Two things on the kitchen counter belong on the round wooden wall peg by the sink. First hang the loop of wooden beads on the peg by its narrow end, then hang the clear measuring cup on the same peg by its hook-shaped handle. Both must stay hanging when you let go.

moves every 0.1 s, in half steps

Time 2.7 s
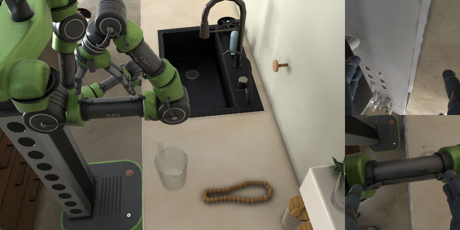C550 R438659411500600500600500507126t500425646i512574647m488574647e486683415 L432823572531588536406533500126t500575645i512426647m488426647e362762500

R498500500 L498500500
L497498504500498500500
L494498511500496500500
L488496526498490500500
L480496539498482500500
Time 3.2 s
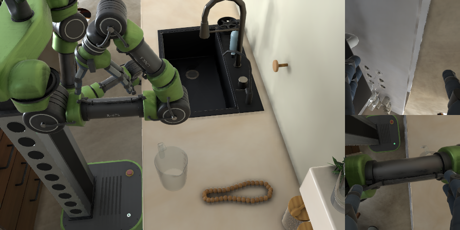C550 R438659411500600500600500507126t500425646i512574647m488574647e486683415 L431823573530588537406533499126t500575645i512426647m488426647e363763500

L471494556496476499500
L463492567496472499500
L454490574496468499500
L448490577496466499500
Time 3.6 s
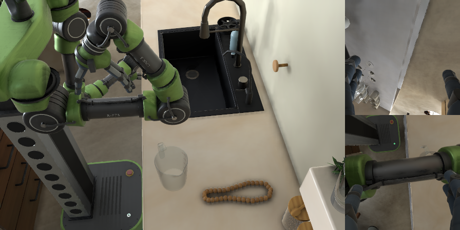C550 R438659411500600500600500507126t500425646i512574647m488574647e486683415 L427822582526589538407533485126t500575645i512426647m488426647e371764501

R496498499 L440488576496466499500
L436488575496466499500
L430486572496466497500
L427486568496468497500
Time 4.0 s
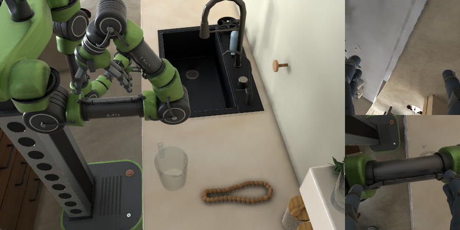C550 R438659411500600500600500507126t500425646i512574647m488574647e486683415 L415820597518590541413534464126t500575645i512426647m488426647e378766505

L428486562496470497500
L433486554496474499500
L443490542498478500500
L457492530500484500500
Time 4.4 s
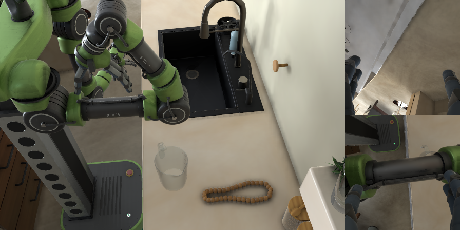C550 R438659411500600500600500507126t500425646i512574647m488574647e486683415 L404818606513590541420534451126t500575645i512426647m488426647e383766511

L473494516500490500500
hold
hold
hold
L498500500
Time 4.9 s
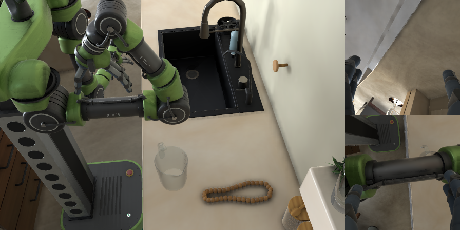C550 R438659411500600500600500507126t500425646i512574647m488574647e486683415 L401818609511590541422534447126t500575645i512426647m488426647e384767512

hold
L498498500
R498490500e500492500 L498490500e500492502
R498476500e500478500 L498476500e500476502
R498458500e500460500 L498458500e500460502
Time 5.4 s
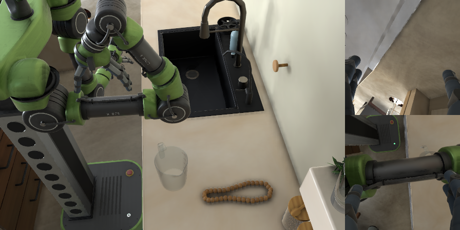C550 R438656412500600500600500507126t500425646i512574647m488574647e486682415 L401815609511590541422534447126t500575645i512426647m488426647e384765512

R496444497e500446500 L498442498e500450502
R496438497e500438500 L498436498e500446502
R496436497e500438500 L498436498e500446502
R498442498e500444500 L498442500e500446502
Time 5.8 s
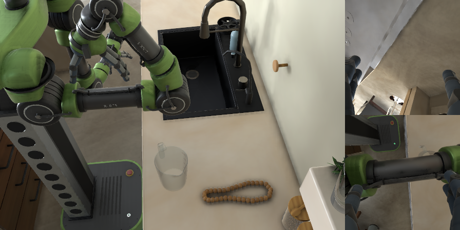C550 R438646411500600500600500507126t500425646i512574647m488574647e486672415 L401805608511590541422534447126t500575645i512426647m488426647e384757512

R498444500e500446500 L500444500e500446502
R498448500e500450500 L500446500e500446502
R496446499e500448500 L500444500e500446502
R496446497e500448500 L498446500e500446502
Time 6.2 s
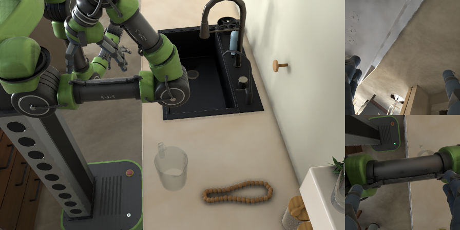C550 R438637412500600500600500507126t500425646i512574647m488574647e486663415 L401796609511590541422534447126t500575645i512426647m488426647e384748512

R496446497e500448500 L498446500e500446502
R498454498e498458500 L498454498e500446500
R498470498e498472500 L498468498e500456500
hold
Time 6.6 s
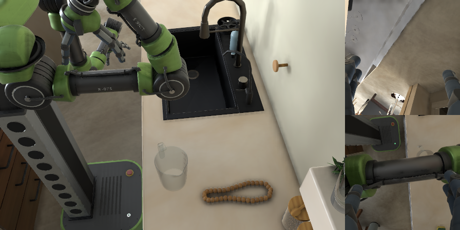C550 R438630411500600500600500507126t500425646i512574647m488574647e486655415 L401789609511590541422534447126t500575645i512426647m488426647e384739512

hold
L498498500
R496498499 L498498500
hold
R496498499
Rt500504500i500496500m500496500
R499500494495496503500t500512500i500488500m500488500
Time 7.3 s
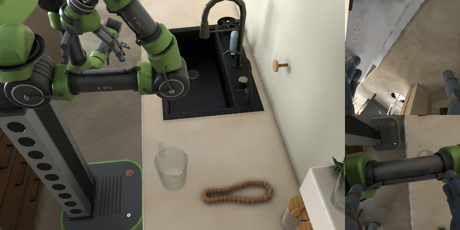C550 R438630411500600500600500507126t500426646i512573647m488573647e486654415 L401789609511590541422534447126t500575645i512426647m488426647e384738512

R502502486491490507500
R508506477484482514500t500511499i500490499m500490499
R513510468477474521500t500511499i500490499m500490499
R521516457470466526500t500511500i500489500m500489500
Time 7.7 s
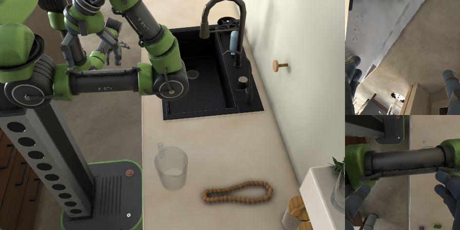C550 R439631408494599492599508515101t500441645i512558647m488558647e485659418 L401789609511590541422534447126t500575645i512426647m488426647e383738512

R530522450463458527500t500505501i500496501m500496501
R543530446462452526500t500522500i500483501m500483501
R551540445460446526500t500503500i500499500m500499500
R559554446462444524500t500520498i500484499m500484499
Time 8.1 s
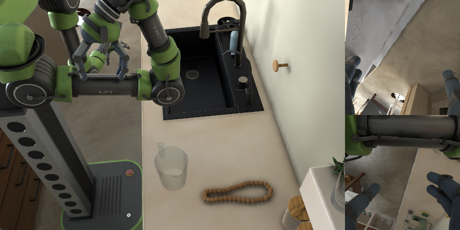C550 R445636399483593468589528536072t500457646i512546647m488546647e480674425 L401789609511590541422534447126t500575645i512426647m488426647e384738512

R565568447464442521500t500494499i500502499m500502499
R569584446471442518500
R569598446476440514500
R569610448480442513500
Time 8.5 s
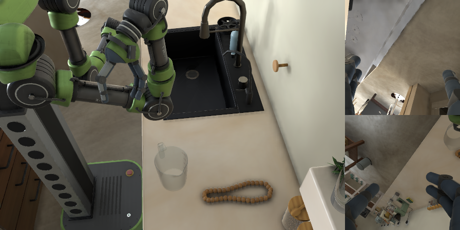C550 R457648390487584447569546555077t500453645i512546647m488546647e469695427 L401789609511590541422534447126t500575645i512426647m488426647e384738512

R566618450484444512500
R566622452490448511500i500501500m500501500
R566624455495452509500
R567624460500454510500
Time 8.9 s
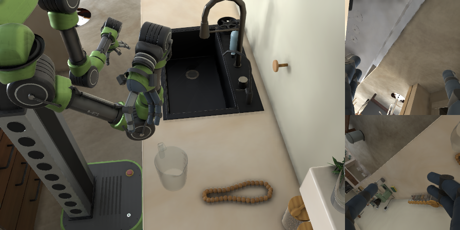C550 R469668382498579439546555569079t500451645i512547647m488547647e452715422 L401789609511590541422534447126t500575645i512426647m488426647e384738512

R570624464503458509500
R571624471509462507500
R572624477511466508500
R573626483515470508500
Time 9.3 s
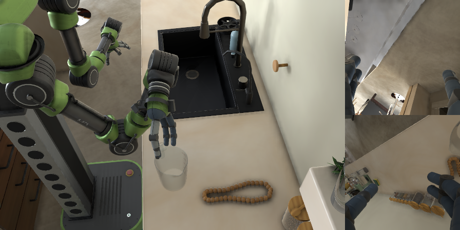C550 R482688377507581442526555579079t500451645i512548647m488548647e437726415 L401789609511590541422534447126t500575645i512426647m488426647e384738512

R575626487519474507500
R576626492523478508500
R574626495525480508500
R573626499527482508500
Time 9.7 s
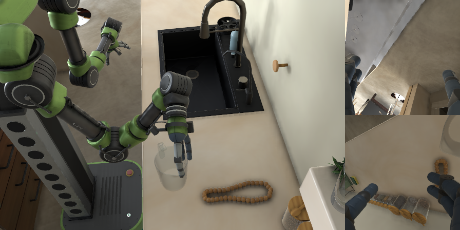C550 R494710376510587452512547588079t500451645i512548647m488548647e430730411 L401789609511590541422534447126t500575645i512426647m488426647e383738512

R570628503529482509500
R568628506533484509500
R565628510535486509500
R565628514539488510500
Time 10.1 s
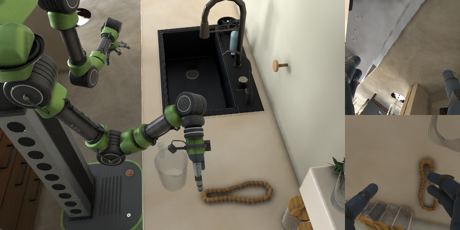C550 R506732377508595469501531595079t500451645i512548647m488548647e429731408 L401789609511590541422534447126t500575645i512426647m488426647e384738512

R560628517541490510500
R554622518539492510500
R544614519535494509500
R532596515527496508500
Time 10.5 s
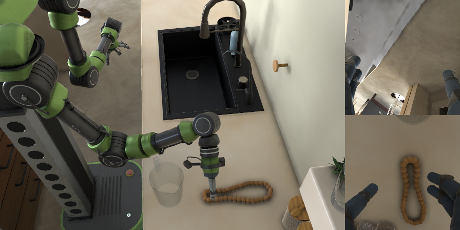C550 R516753381502600491494509599079t500451645i512548647m488548647e432729406 L401789608511590541422534447126t500575645i512426647m488426647e384738512

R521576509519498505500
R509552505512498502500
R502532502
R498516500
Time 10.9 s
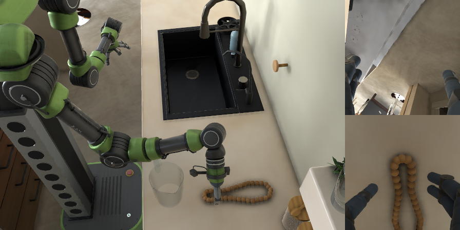C550 R518764383500600500493500600079t500451645i512548647m488548647e433729405 L401789608511590541422534447126t500575645i512426647m488426647e384738512

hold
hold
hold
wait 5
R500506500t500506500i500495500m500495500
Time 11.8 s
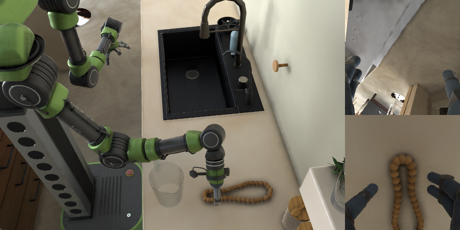C550 R518765383500600500493500600079t500451645i512548647m488548647e433729405 L401789608511590541422534447126t500575645i512426647m488426647e384738512

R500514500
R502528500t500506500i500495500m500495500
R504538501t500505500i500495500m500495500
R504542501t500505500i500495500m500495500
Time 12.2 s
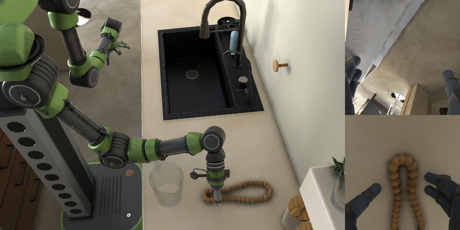C550 R519768383500600500493500600068t500458645i512542647m488542647e433729405 L401789608511590541422534447126t500575645i512426647m488426647e384738512

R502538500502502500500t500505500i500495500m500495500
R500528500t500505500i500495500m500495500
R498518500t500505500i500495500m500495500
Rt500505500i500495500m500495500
